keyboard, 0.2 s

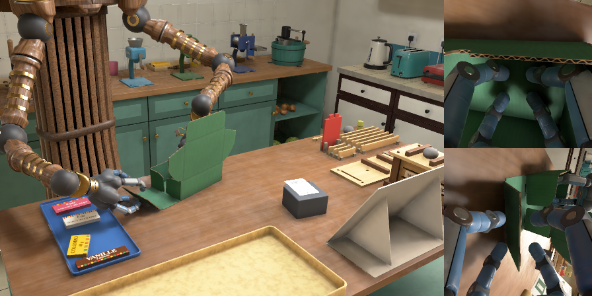R -288 745 1338, 56 48 67, 76 -62 -19, 57, tips 0 -38 179, 38 0 179, 0 38 179, -38 0 179. L -103 782 1568, -14 98 -16, -8 15 99, 43, tips 0 30 178, 31 0 179, 0 -32 179, -31 1 178. Base. Camera 807, 1 39 92, 100 -2 0

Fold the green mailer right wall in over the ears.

R> d1 w1 thumb 0 -1 -1 index 2 0 0 middle 0 1 0 ring -2 0 0 L> z12
